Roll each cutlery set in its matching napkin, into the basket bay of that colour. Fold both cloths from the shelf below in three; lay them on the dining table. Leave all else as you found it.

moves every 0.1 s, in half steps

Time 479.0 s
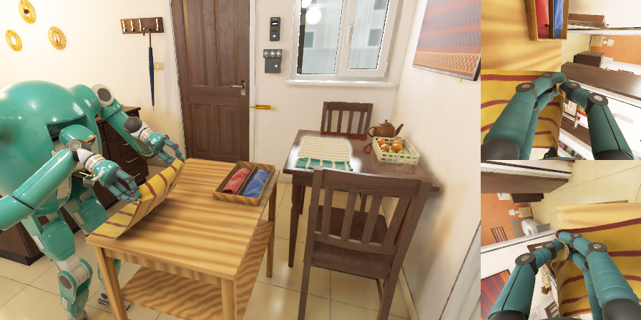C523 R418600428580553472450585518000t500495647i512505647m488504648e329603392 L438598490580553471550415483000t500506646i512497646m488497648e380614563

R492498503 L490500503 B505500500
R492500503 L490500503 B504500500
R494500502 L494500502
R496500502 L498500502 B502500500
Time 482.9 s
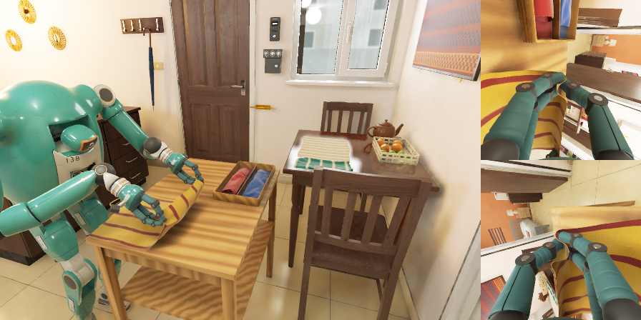C523 R436618421580553471450585517000t500495647i512505647m488504648e332604393 L456618484580553472550415482000t500506646i512497646m488497648e382614563

R476510506 L473512508
R475514508 L471514508
R472514506 L471516508500500502500
R472516506 L473516508e473512508
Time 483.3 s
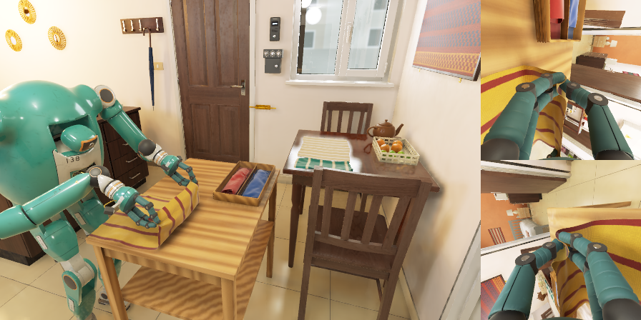C523 R431620423580553471450585518000t500495647i512505647m488504648e327606393 L450620485580553472550415482000t500506646i512497646m488497648e377617565

R474516506 L472518506
R474518506 L472518506
R474520506 L472520506
R476518506 L472522506
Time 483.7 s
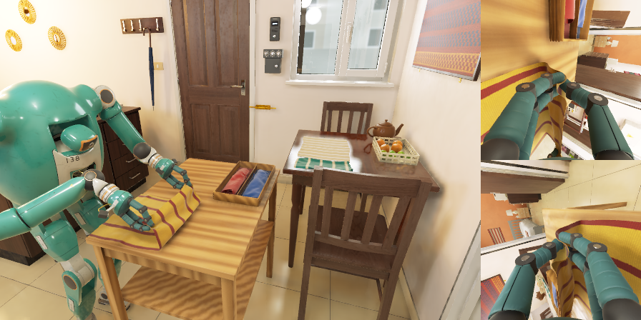C523 R425625424580553471450585518000t500495647i512505647m488504648e322608393 L443625487580553472550415482000t500506646i512497646m488497648e371619568

R476518506 L474522506
R476520506 L474522506
R476520506 L474522506
R476522504 L474522506
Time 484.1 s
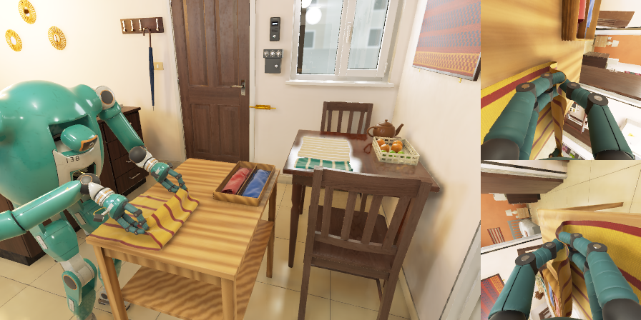C523 R419629425580553471450585518000t500495647i512505647m488504648e317610394 L437630488580554472550416482000t500506646i512497646m488497648e366621570

R476522504 L474522504
R478522504 L474524504
R478520504 L474526504
R478520504 L476524506
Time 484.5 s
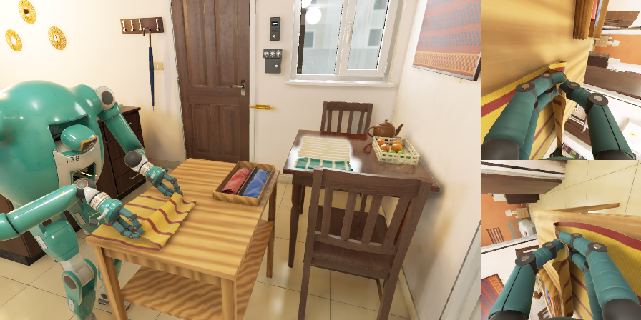C523 R414634426580553471450585517000t500495647i512505647m488504648e312612394 L431635489580553472550415482000t500506646i512497646m488497648e361622573

R480520506 L480522506
R482518503 L482518503
R488512503 L488514503
R494506500 L494508500
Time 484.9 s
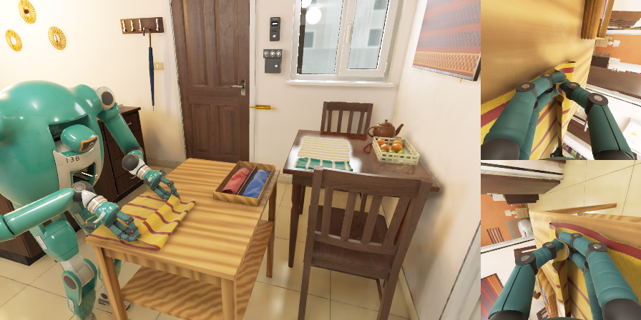C523 R411637427580553471450585517000t500495647i512505647m488504648e308613394 L428639490580553472550415482000t500506646i512497646m488497648e357623574

L498504500
hold
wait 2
R496500500 L496500500
R492500501 L494500498e490504497
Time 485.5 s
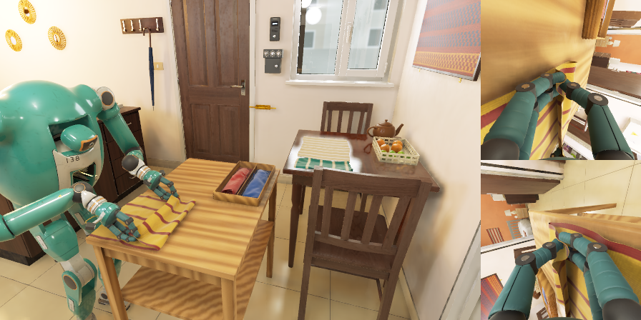C523 R411637427580553471450585517000t500495647i512505647m488504648e307613394 L428639490580553472550416482000t500506646i512497646m488497648e356623574

R490500501 L492500499
R492498501 L492498501
R492498501 L492498501
R494500500 L494500498
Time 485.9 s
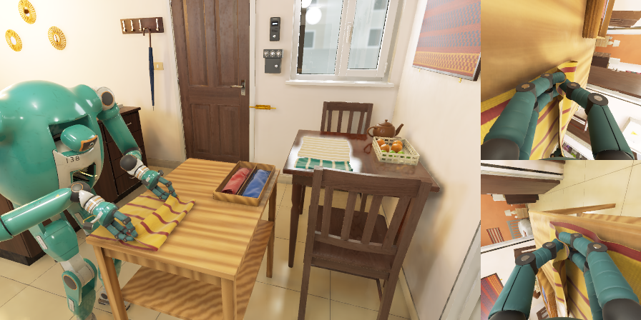C523 R409637427580553471450585518000t500495647i512505647m488504648e306613394 L426639490580553472550415482000t500506646i512497646m488497648e354623574

R496500500 L496500498
hold
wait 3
Rt500512494i500493496m500491495 Lt500491495i500505497m500509495
Rt500499497i500504498m500503498 Lt500502498i500494499m500496498
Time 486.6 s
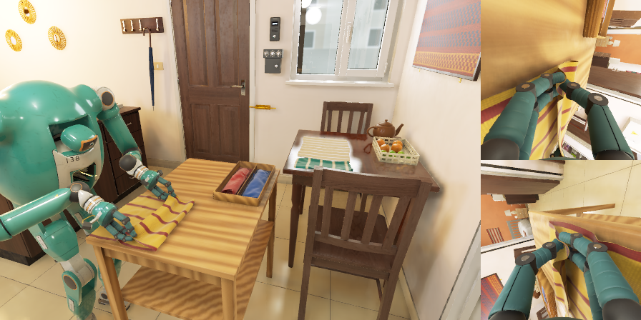C523 R408637427580553471450585518000t500495647i512505647m488504648e306613394 L425639490580553472550416482000t500506646i512497646m488497648e354624574

Rt500484499i500516500m500516499 Lt500516499i500482500m500483499
Rt500479499i500519500m500520499 Lt500520500i500478501m500481499
Rt500479500i500518501m500520500 Lt500519501i500481501m500480500
Rt500489500i500510500m500511500 Lt500509500i500490500m500489500
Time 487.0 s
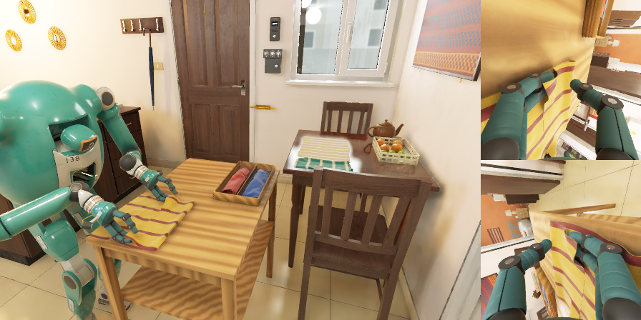C523 R408636427580552471451585517028t500475645i512521646m488521646e306613394 L426638490580553472550415482028t500525646i512481646m488480646e354624574

R498504500500498502500t500496500i500507500m500507500 Lt500503500i500491501m500492501
Ri500506500m500506501 Li500492501m500493501
Ri500507501m500507501 Li500491501m500492501
Rm500508501 Li500490501m500491501
R498504500i500508501 L496506502i500490501m500491501
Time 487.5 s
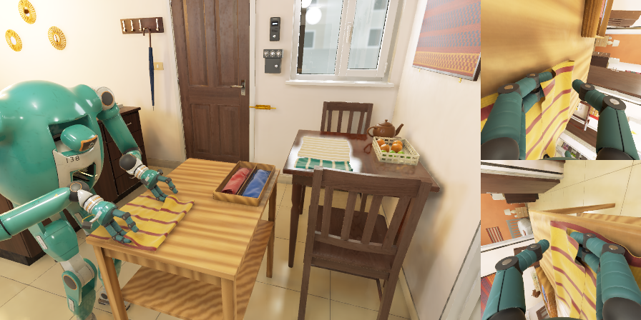C523 R408636427580553472450585517031t500473645i512522646m488522646e306612393 L426638490580553472550415482031t500526645i512478646m488478646e354623574

R496500500i500508501m500508501 L494504502i500490501m500491501
R488498503i500508501m500508502 L488502505i500490502
R477498508m500507502 L479500508m500492501
R469500510e475508508 L469500512i500492502
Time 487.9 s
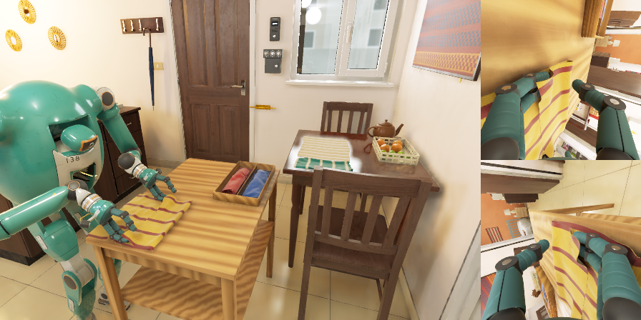C523 R406635428580553472450585517037t500473645i512527647m488527647e304612393 L423637490580554472550416482036t500526645i512474647m488474646e353624575

R463500513502500502500i500504501 L463502515500500502500
R461498515502500504500i500503501m500502500 L463498515502502506500
R461496515502500506500i500502501 L467490513505502510500i500496500m500498501
R473486512505500512500i500499500m500498499 L479480510505500514500i500499500m500500501
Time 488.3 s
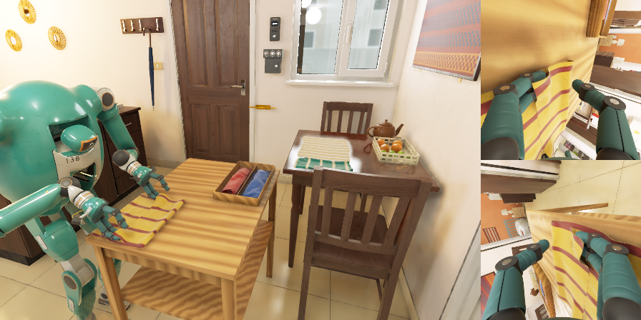C523 R398635431578556473447583518039t500473645i512530647m488530648e299614394 L416636493577557472554418480040t500526645i512469648m488469647e349624577

R491470507508500519500i500496499m500496499 L492468505508498519500i500505499m500504500
R502464502508500525500m500496499 L500466500508500523500i500506499m500505499
R504466502508500525500i500496499 L500470498508500525500i500506499
R504472502508500525500i500498500m500498500 L502478500510500525500m500503499e534502447
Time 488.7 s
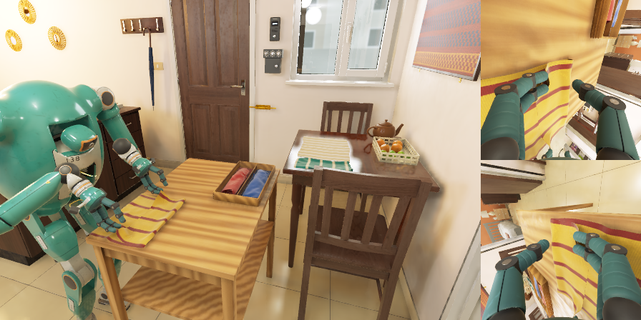C523 R396628432568570477434572523036t500473645i512526647m488526647e308612393 L414629494567571476567429476036t500526645i512473647m488473647e356624570

R508480499510500525500 L508484497510500523500
R516488497510502525500 L515488493510500523500m500501500
R526492494508502525500 L525490490510500525500
R535494491508500525500e559488513 L531494490510500525500
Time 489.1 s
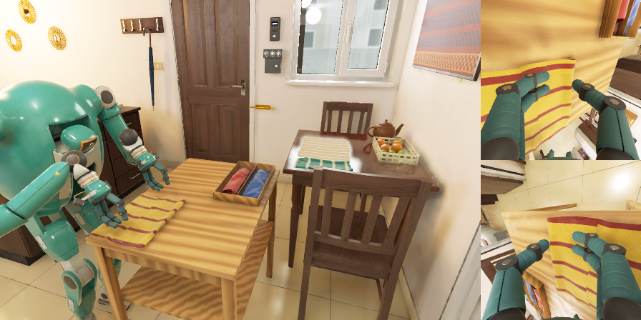C523 R399625431553583481422556528035t500473645i512525647m488525647e320610395 L417627493552583482578445472035t500526645i512475647m488475646e365623558

R539494489508500525500e557486514 L537494487508500523500
R541494489510500523500e559476505 L539494483508500523500e583460483
R543496487508500521500e558464491 L539496485508500523500e611438513
R543498487508500521500e557456485 L541498489510500523500e599438510
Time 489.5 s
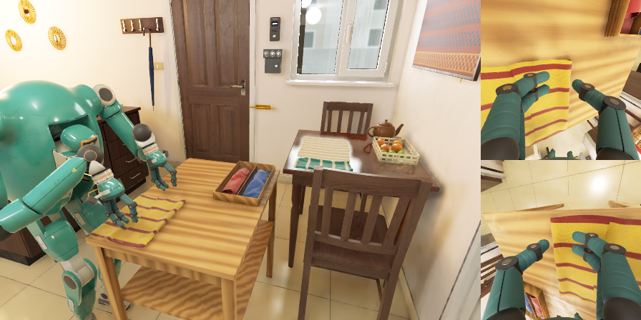C523 R408624429537592487413539530035t500473645i512525647m488525647e333605396 L425626490536592487587462468035t500526645i512475647m488475647e383614554

R543498487508500523500e555452486 L541498489508500523500e574444494
R543498487510500523500e555450490 L539498485508500523500e561450485
R543500487510500523500e552450494 L541500485508500523500e553450480
R541506487508500523500e550450498 L539508485508500523500e546452478
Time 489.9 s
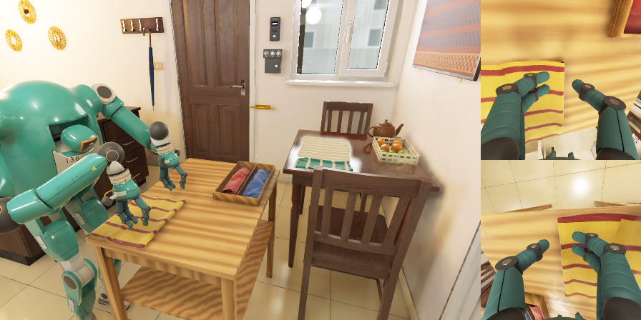C523 R417624427519598494407520532035t500473645i512525647m488525647e346594394 L434626487518598494592481467035t500526645i512475647m488475647e398603551

R541508487508500523500e550448502 L539508487508500523500e542450479
R539514487510500523500e549452508 L539512487508500521500e538452477
R539516489510500521500e547454514 L537514485508500521500e534452475
R533522489508500519500e542464521 L531522490508500519500e528456478
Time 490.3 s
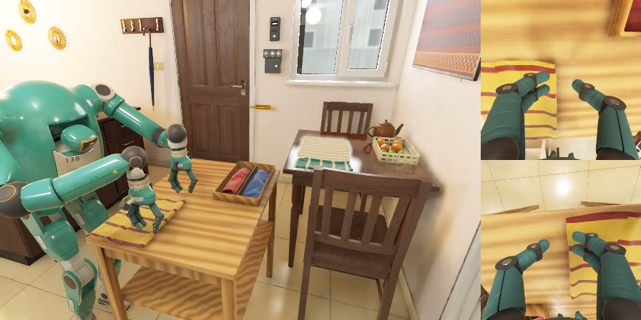C523 R425627424501600500405501533035t500473645i512525647m488525647e357583396 L442629484501600500594499466035t500526645i512475647m488475647e406591546

R525530492505502516500e532478526 L524530494505500516500e521466484
R514534495503502510500 L514534497503500510500e513478493
R506532498502500506500 L506532498500500504500e506492500
R502528500 L500526498
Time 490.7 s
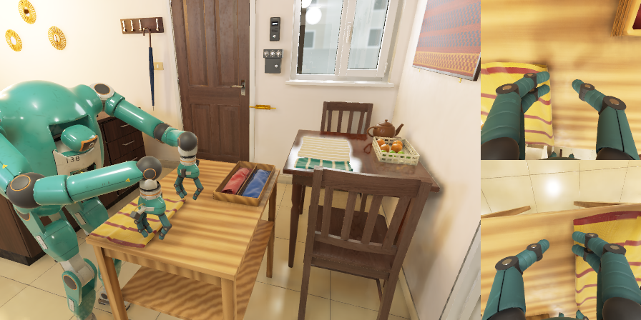C523 R429633423492600504406491533035t500473645i512525647m488525647e362580400 L445635483492600503594508466035t500526645i512475647m488475647e410586543

R500518500 L498518500500500500500
R498510498 L500508500
hold
hold
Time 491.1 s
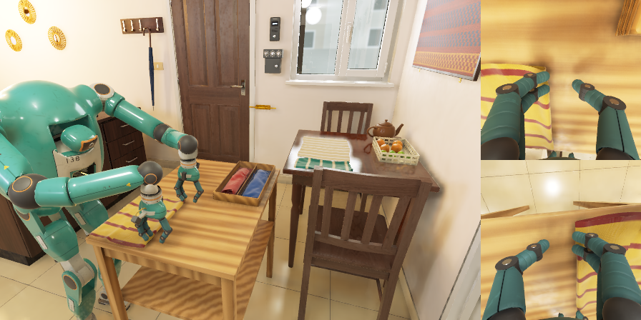C523 R429636423491600504406491533035t500473645i512525647m488525647e361582401 L445638483492600503594509466035t500526645i512475647m488475647e409587543

hold
R498500502 L496502500
R494500502 L492502503
R486500503 L488500505
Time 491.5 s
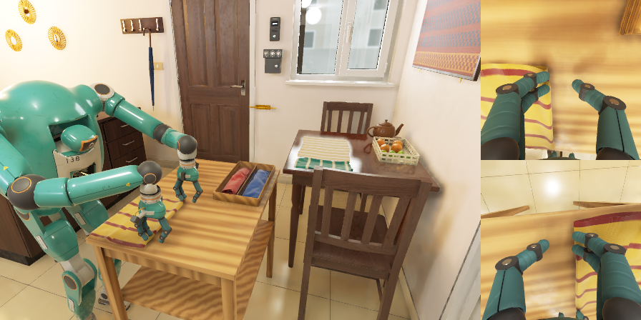C523 R428636423492600504406491533035t500473645i512525647m488525647e361582401 L444638483492600503594508466035t500526645i512475647m488475647e409587544

R480500506498500500500 L482500505e501500516
R477500508 L476500506e502498522
R475500510 L475500508e500502522
R473502510 L473502508e500504522
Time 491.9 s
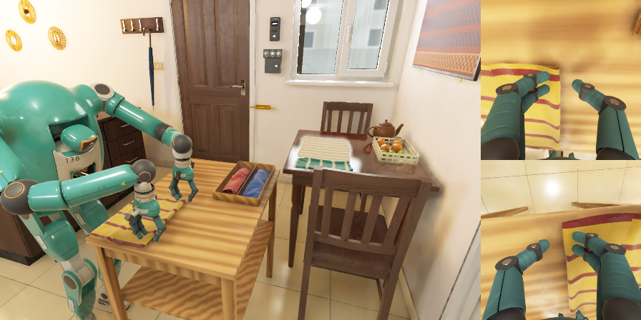C523 R424636425492600503406491533035t500473645i512525647m488525647e358584398 L439638484492600503594508466035t500526645i512475647m488475647e409588548

R473504508 L475504510e500502520
R480508506 L483510507e501500516
R488514505 L490516503e501498510
R494514502 L496514502
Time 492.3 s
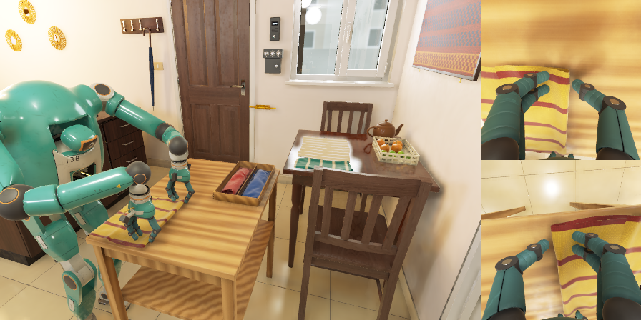C523 R419638426492600503406491533035t500473645i512525647m488525647e354587396 L435640486492600503594508466035t500526645i512475647m488475647e409588551

R500506502 L498506500
L498504500
hold
R500502500
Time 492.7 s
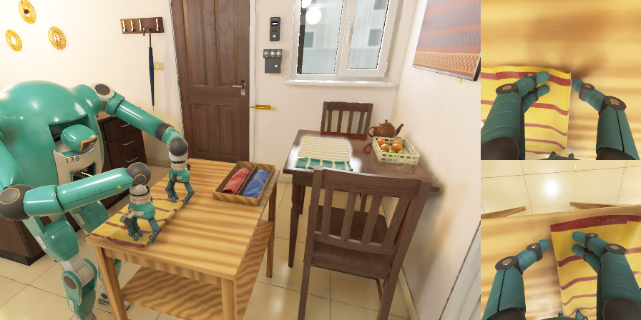C523 R419639426492600503406491533035t500473645i512525647m488525647e354587397 L435641486492600503594508466035t500526645i512475647m488475647e409588552

hold
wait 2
R498502500 L500502498
R498504500 L500506494
R496508500 L497510492
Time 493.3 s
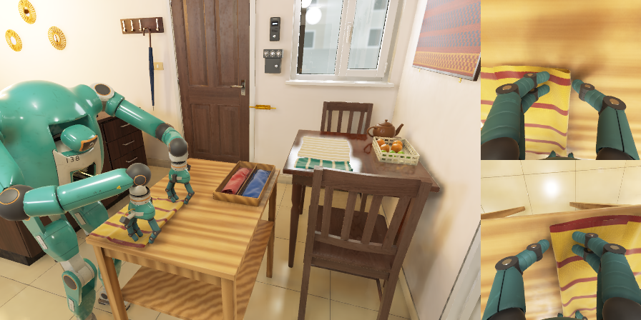C523 R419640427492600503406491533035t500473645i512525647m488525647e354588397 L435642485492600503594508466035t500526645i512475647m488475647e409588551

R496510502 L498510494
R498508502 L498510496
R498508502
R498506500500500500500 L498506500500500502500
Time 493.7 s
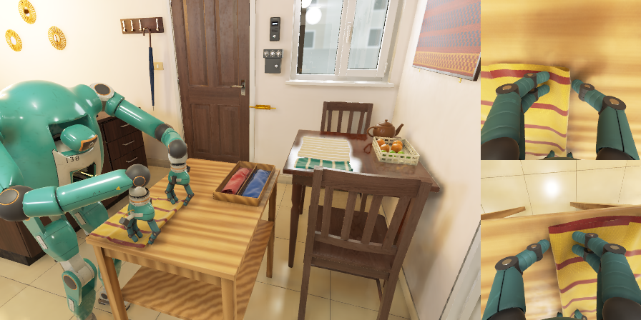C523 R418641427492600503406492533034t500474645i512525647m488525647e353588397 L435643485493600503594508466034t500525645i512475647m488475647e408589550

hold
Rt500501501
R500504500 Lt500501501
hold
R498504500
Lt500502501
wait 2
Rt500506500i500495500m500495500 L498504500t500496500i500505500m500505500
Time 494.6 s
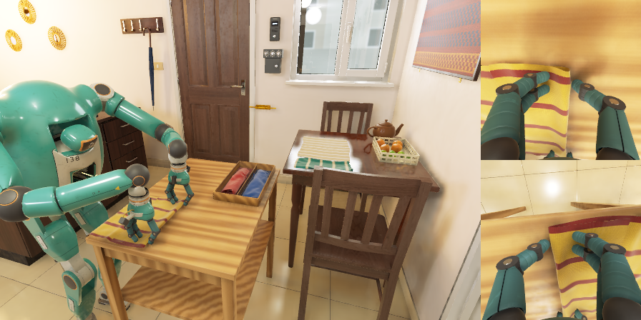C523 R418640427493600502406492533034t500474646i512525647m488525647e353588396 L435643485493600502594508467034t500526645i512475647m488475647e408589550

R498504502
R496504502i500495500m500495500 L496504500t500495500i500505500m500505500
R496502500t500506500i500495500m500495500 Lt500495500i500505500m500505500
R496502500t500506500i500495500m500495500 L494504502t500495500i500505500m500505500
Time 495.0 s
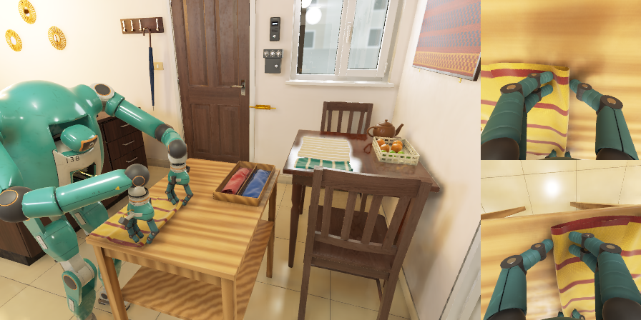C523 R418641427493600503406492533022t500480646i512519647m488519647e353588396 L434643484492600502594508466023t500521645i512481647m488481647e408589550

R496502500t500506500i500495500m500495500 Li500505500m500505500
Rt500506500i500495500m500495500 L496502502t500496500i500505500m500505500
R498504500t500506500i500495500m500495500 L496504502t500496500i500505500m500505500
R496504502t500506500i500495500m500495500 L496504502t500496500i500505500m500505500
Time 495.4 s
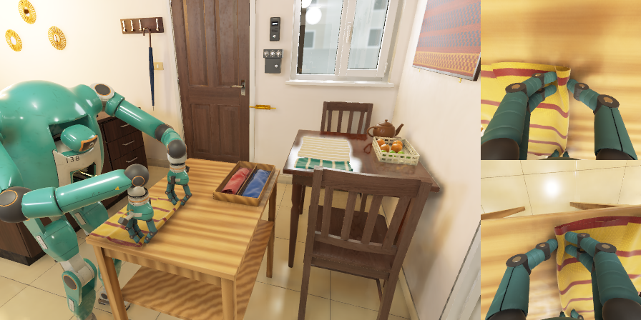C523 R417641427492600503406492533009t500487646i512513647m488513647e353589396 L434643485492600502594508466013t500517645i512486647m488487647e408589551

Rt500506500i500494500m500495500 L496504502t500496500i500506500m500505500
R496504500t500506500i500494500m500495500 L496504502t500496500i500506500m500505500
R496504500t500506500i500494500m500494500 L496506502t500495500i500506500m500505500
Rt500507499i500494499m500494499 L494506502t500495500i500507499m500505500
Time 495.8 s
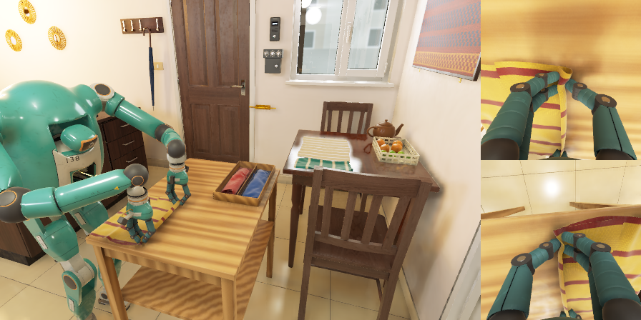C523 R417640427492600503406492533001t500491647i512509647m488509647e352589396 L433642485492600502594508466008t500515646i512490648m488491647e408589551

R496506500t500503499i500493499m500494499 L494506504t500494500i500508499m500506500
R496506500i500493499m500493499 Lt500499499i500508498m500506499
Ri500493499 Li500503499m500507500
Ri500498499m500494499 L498506502t500493498i500505498m500503499
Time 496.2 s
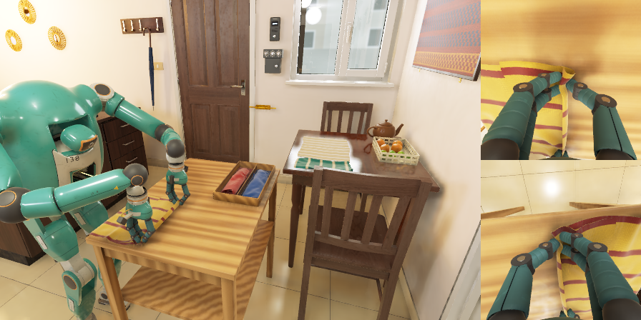C523 R416640428492600503406492533000t500489647i512506648m488505647e352589396 L432642485492600502594508466006t500517646i512493648m488496648e408589552

R500504498t500508497i500495498m500497498 Lt500488496i500508496m500505497
Rt500512495i500492496m500494497 Lt500484494i500511495m500507495
Rt500516493i500489495m500491495 L500504502t500484494m500507496
Lt500488495
R500504498
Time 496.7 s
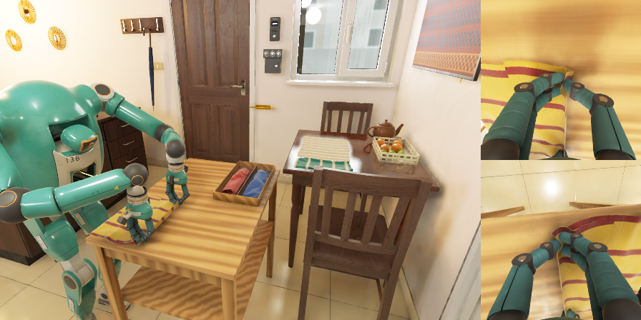C523 R416640428492600503406492533000t500492646i512505647m488505647e352589396 L432642485492600503594509466000t500511645i512497646m488497646e408590551

L500504502
L500506502
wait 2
R498500498 L500500502
R498492498 L500492502
R498478500500502498500 L500478502500498498500
